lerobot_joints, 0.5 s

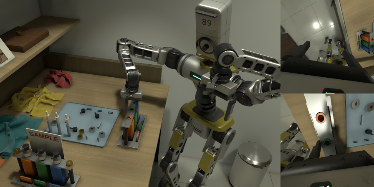R joints 101 64 -104 128 -88 84 26, 340 -235 152, -1 0 -100, 60 -80 -1, 42. L joints 155 43 -123 94 -46 104 -137, 370 235 443, 0 0 -100, 0 -100 0, 110. Torso joints 435. Base. Camera 1058 590 977, -57 -61 -55, -74 67 4
{"right_j1.pos": 100.7, "right_j2.pos": 64.4, "right_j3.pos": -103.7, "right_j4.pos": 128.1, "right_j5.pos": -88.3, "right_j6.pos": 84.0, "right_j7.pos": 26.1, "right_grip.pos": 38, "left_j1.pos": 154.5, "left_j2.pos": 43.3, "left_j3.pos": -122.6, "left_j4.pos": 94.4, "left_j5.pos": -45.8, "left_j6.pos": 103.7, "left_j7.pos": -136.9, "left_grip.pos": 100, "t1.pos": 434.7, "forward.pos": 0.0, "left.pos": 0.0, "turn_left.pos": 0.0}

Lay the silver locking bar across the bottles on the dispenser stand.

{"right_j1.pos": 99.0, "right_j2.pos": 64.4, "right_j3.pos": -104.5, "right_j4.pos": 128.1, "right_j5.pos": -90.3, "right_j6.pos": 82.6, "right_j7.pos": 26.2, "right_grip.pos": 30, "left_j1.pos": 154.5, "left_j2.pos": 43.4, "left_j3.pos": -122.6, "left_j4.pos": 94.5, "left_j5.pos": -45.8, "left_j6.pos": 103.7, "left_j7.pos": -136.9, "left_grip.pos": 100, "t1.pos": 434.8, "forward.pos": 0.0, "left.pos": 0.0, "turn_left.pos": 0.0}
